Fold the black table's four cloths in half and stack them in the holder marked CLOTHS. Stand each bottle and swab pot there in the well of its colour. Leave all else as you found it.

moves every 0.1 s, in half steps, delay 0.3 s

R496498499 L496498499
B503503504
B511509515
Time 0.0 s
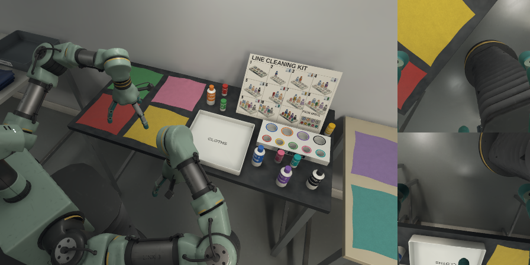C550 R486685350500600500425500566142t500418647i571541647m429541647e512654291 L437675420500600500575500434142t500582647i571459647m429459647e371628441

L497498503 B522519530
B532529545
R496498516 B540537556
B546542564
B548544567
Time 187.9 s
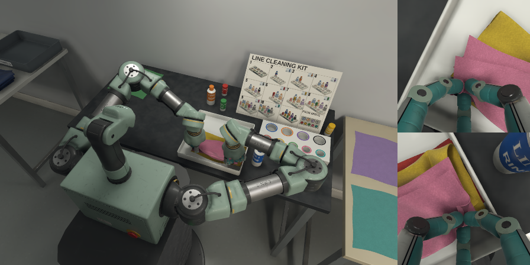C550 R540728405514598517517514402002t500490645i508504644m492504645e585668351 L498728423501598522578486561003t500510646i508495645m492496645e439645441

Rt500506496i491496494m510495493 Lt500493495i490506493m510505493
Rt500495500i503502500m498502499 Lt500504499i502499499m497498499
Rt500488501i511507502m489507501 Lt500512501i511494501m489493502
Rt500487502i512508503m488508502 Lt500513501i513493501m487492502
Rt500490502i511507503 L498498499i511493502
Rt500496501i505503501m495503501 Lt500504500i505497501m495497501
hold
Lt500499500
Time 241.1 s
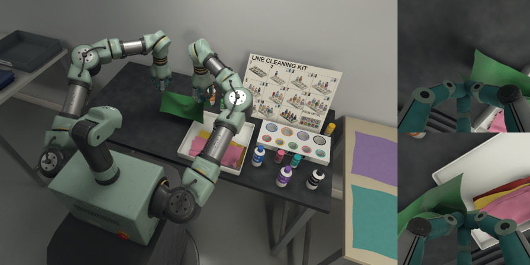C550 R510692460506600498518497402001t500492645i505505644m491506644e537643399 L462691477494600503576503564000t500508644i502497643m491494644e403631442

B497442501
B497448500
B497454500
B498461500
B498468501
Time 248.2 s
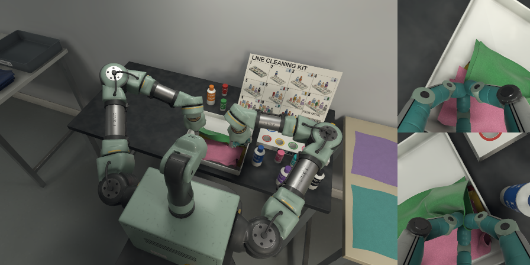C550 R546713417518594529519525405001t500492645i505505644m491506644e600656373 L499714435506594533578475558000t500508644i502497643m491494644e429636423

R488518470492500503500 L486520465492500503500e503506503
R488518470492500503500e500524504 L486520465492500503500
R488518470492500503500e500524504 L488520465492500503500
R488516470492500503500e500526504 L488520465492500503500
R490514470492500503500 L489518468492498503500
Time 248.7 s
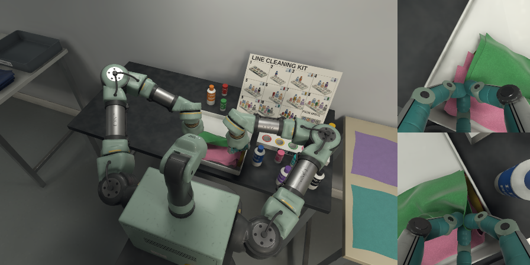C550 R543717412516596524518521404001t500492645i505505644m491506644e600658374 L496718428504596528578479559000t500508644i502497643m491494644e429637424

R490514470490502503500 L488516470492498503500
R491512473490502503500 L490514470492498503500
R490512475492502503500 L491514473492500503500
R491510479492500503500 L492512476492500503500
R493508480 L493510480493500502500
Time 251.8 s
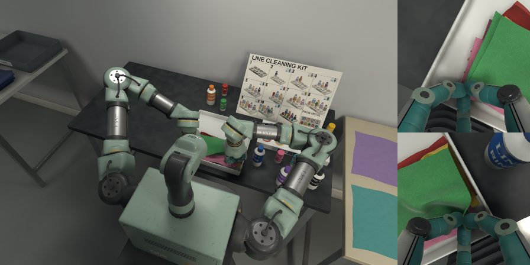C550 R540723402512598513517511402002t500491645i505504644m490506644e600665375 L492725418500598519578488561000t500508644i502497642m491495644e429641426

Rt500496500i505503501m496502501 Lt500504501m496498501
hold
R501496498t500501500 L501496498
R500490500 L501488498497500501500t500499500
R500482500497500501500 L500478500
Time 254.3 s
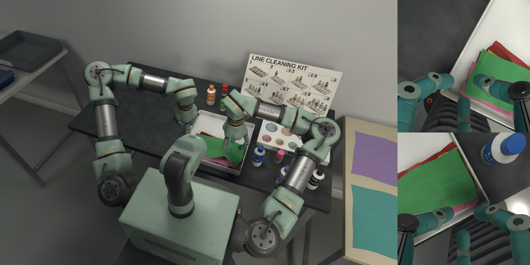C550 R537702404508600503516501401030t500477647i520512647m479511647e596651375 L489702430500598518578488561030t500523647i520489647m480489647e420630418

R490494498t500486500i511506500m489507500 L487490527t500513500i511494500m489494500
R484492498t500485500i512507500m488507500 L482486547t500515500i513493500m487493500
R481492499499500502500 L478484558501500498500m490494500
R478490500499500504500t500496500 L474482567
R477490500 L470480572
R473490498499500504500 L468476578503500499500
R473490498499500504500 L467476581
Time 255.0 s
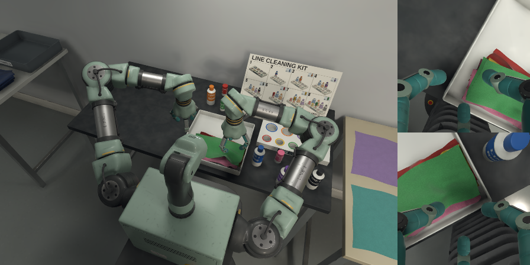C550 R535701404508600502516501401056t500463647i531518647m469518647e595650376 L487700436500598518578488561056t500537647i531482647m469482647e417630418

R471488497499500504500 L465474585503500497500
R471488497500500504500 L465474587
R470488499500500504500 L466474588
R472488500500500504500 L466476588503500499500
R473490498498500506500 L467476586503500499500
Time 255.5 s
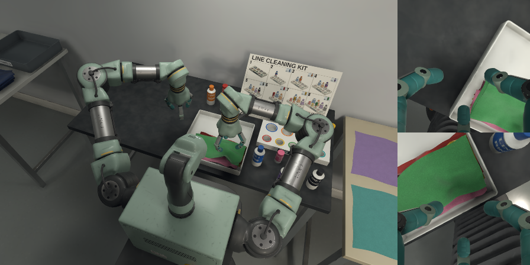C550 R530699405505600501516500401059t500462647i532519647m467519647e591650378 L481696452501598519578487561060t500538647i533481647m467481647e413632417

R475490499 L469476582
R475490499499500504500 L470478574503500499500
R477490498499500504500 L472478568
R480490497 L477482560503500499500
R484492498 L481482550
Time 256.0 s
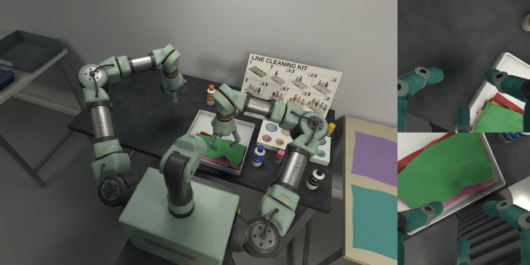C550 R524698405502600500516500401059t500462647i532519647m467519647e588650380 L474692469503598520578486561060t500538647i533481647m467481647e414633418

R490494498501500503500 L487488534501500498500
hold
hold
hold
hold
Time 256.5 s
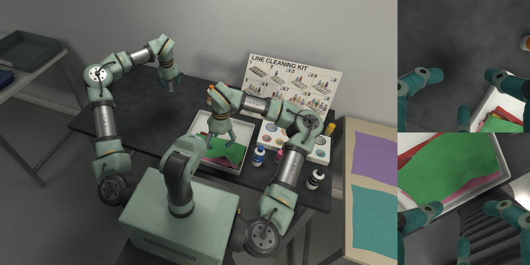C550 R520696405501600500516500401059t500462647i532519647m467519647e585650382 L469689481504598520578484561060t500538647i533481647m467481647e417634419

hold
hold
R501498496 L501496496
L503496497
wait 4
B501497500
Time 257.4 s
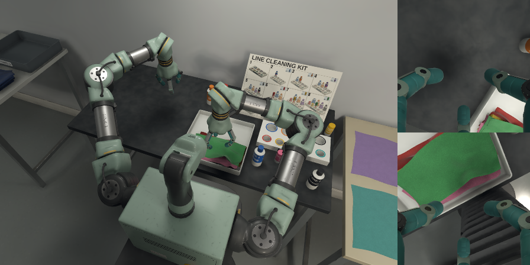C550 R520696405500600500516500401059t500462647i532519647m467519647e585650382 L469689482504598520578484561060t500538647i533481647m467481647e417634420

B505487500
B511473499
R511500498 B517459499
B521449498
B523443498
B523442498
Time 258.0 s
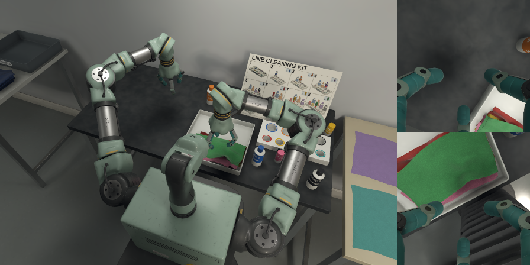C550 R524696405501600500516500401059t500462647i532519647m467519647e591650382 L472689482505598520577483561060t500538647i533481647m467481647e423634420

B522445498
B519453499
B515464499
B509478499
hold
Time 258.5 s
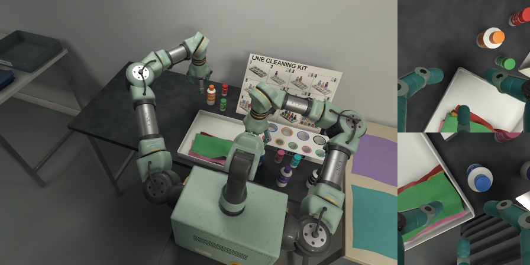C550 R556696406500600500515500401059t500462647i532519647m467519647e620650382 L506689484504598520578484560060t500538647i533481647m467481647e452634421

hold
hold
hold
hold
hold
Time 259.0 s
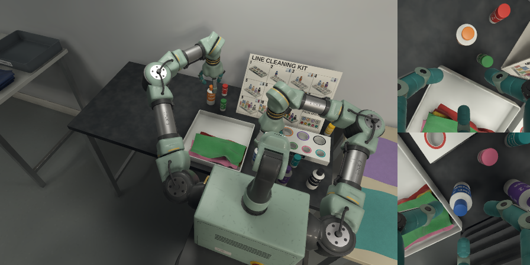C550 R567696406500600500515500401059t500462647i533519647m467519647e631650382 L517689484504598520578484560060t500538647i533481647m467481647e463634422

hold
hold
hold
R499506497 L500500504
R499514497 L504504512
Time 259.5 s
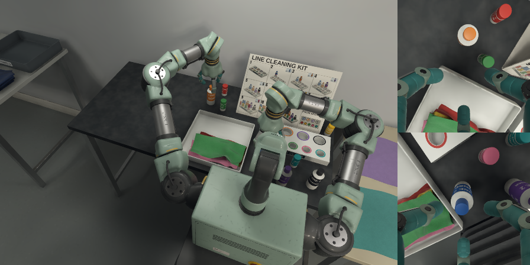C550 R567696406500600500515500401059t500462647i533519647m467519647e631650382 L517689484504598520578484560060t500538647i533481647m467481647e464634422

R499524497 L507508522497500501500
R497530497 L507512526
R496536494 L505514532
R496540494500498500500 L504516534497498501500
R495542496 L505514538
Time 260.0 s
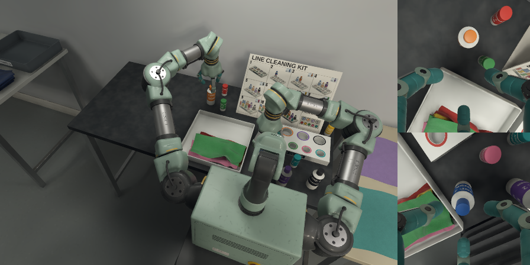C550 R566698406500600500515500401059t500462647i533519647m467519647e631651383 L516690486504598520578484560060t500538647i533481647m467481647e465635423

R499544497 L505516538497498501500
R499544497 L507516539
R501544496 L505516538497500501500
R501540498 L505514536
R501538496 L504514534
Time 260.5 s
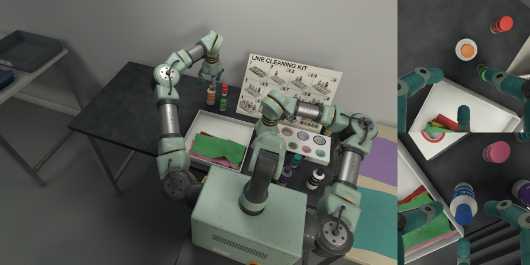C550 R565706406500600500515500401059t500462647i533519647m467519647e631657384 L517693493504598518578486561060t500538647i533481647m467481647e472638426

R501532496 L504512529498500499500
R501528496 L504510523
R501518496 L503504514
hold
hold
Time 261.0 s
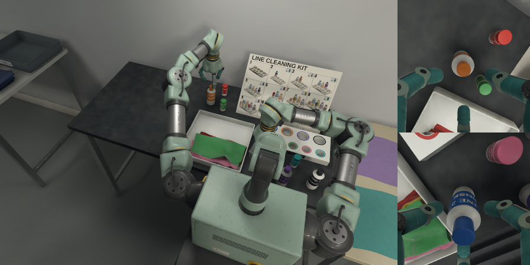C550 R566714406500600500516500401059t500462647i533519647m467519647e632663385 L518697501503599516578488561060t500538647i533481647m467481647e482643429

hold
R501498498
hold
hold
hold
L500498494
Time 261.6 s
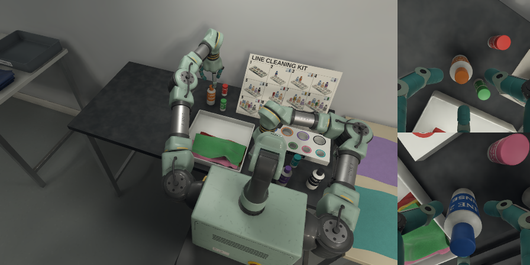C550 R566717406500600500516500401059t500462647i533519647m467519647e632664385 L518697503504599515578488562060t500538647i533481647m467481647e486645430

L501498492
hold
hold
hold
hold
Rt500509500i492495500m508496500 L500506496
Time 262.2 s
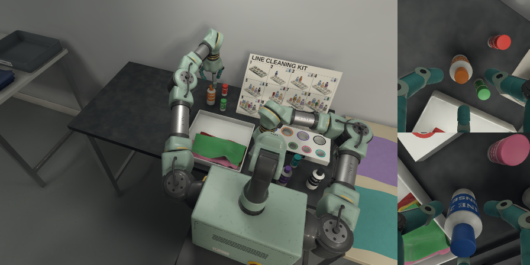C550 R566717406500600500516500401059t500462647i533519647m467519647e632664385 L518698503504599515578488562060t500538647i533481647m467481647e486645430

R503498497t500512500i489494500m511494500 L500516496501498503500
Rt500512500i489494500m511494500 L499528497
Rt500503499i496498499m504498499 L499536497
Rt500508497i490494495m509495496 L499542497
Rt500513494i483489491m516491492 L499546497
Rm515491493 L500548496
Rt500515494i483489491m517490492 L500548496
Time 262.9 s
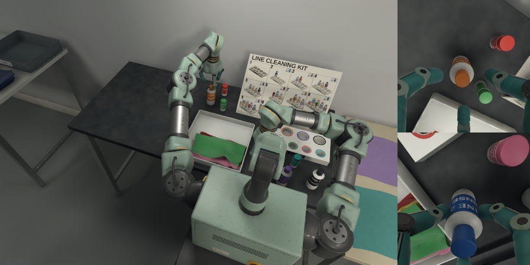C550 R566717406500600500516500401040t500472647i524515648m476514647e632664385 L518701503502599516577488562060t500538647i533481647m467481647e485647430

Rt500516493i480487490m518489491 L502546494
Rt500518492i478486488m521488489 L502542494
L500538496
L500530496
L500520496
